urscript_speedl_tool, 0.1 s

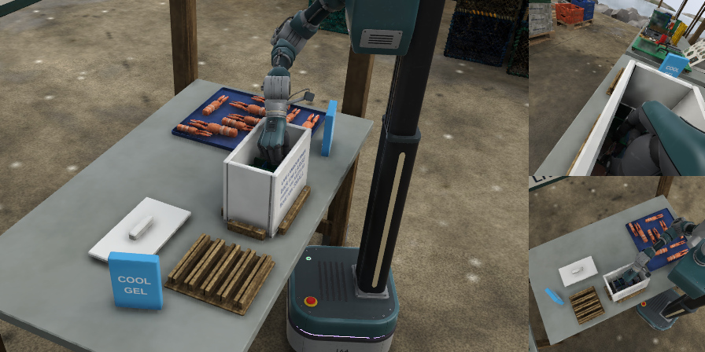R 95 918 1341, 29 95 -14, -40 -1 -92, 10, tips 15 28 124, 15 63 125, 6 43 69, -9 41 61, -22 40 55. Base. Camera 1063, 2 58 81, 100 -4 0

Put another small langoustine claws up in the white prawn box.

speedl(in_tool([0.000, 0.000, 0.000, 0.00, 0.00, 0.00]), a=5)
rq_move(229)
set_thumb([0.000, -0.021, 0.001])
set_index([0.000, 0.016, 0.001])
set_middle([0.000, 0.000, 0.000])
set_ring([0.000, 0.000, 0.000])
set_little([0.000, 0.000, 0.000])
set_base([0.000, 0.000, 0.00])
